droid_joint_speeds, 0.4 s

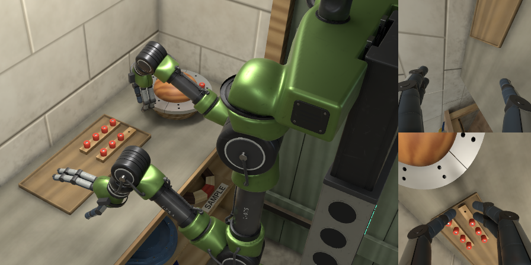R joints -10 23 99 -24 -89 -149, 628 -167 127, 0 -1 -100, -88 47 0, 29, tips 0 -24 145, 12 22 147, -12 22 147. L joints 11 -8 138 0 -108 0, 510 306 180, 87 18 -46, -45 -9 -89, 126, tips 0 75 145, 12 -74 147, -12 -74 147. Torso joints 547. Base. Camera -177 935 1180, 35 -67 -65, -86 -50 4

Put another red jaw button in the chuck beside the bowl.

[-0.27, 0.16, -0.56, -0.11, 0.29, 0.30, 0.76, 0.000, 0.000, 0.000, 0.000, 0.000, 0.000, 0.000, 0.000, 0.000, 0.00, 0.00, 0.00, 0.00, 0.00, 0.00, 0.00, 0.000, 0.000, 0.000, 0.000, 0.000, 0.000, 0.000, 0.000, 0.000, 0.000, 0.000, 0.000, 0.000]
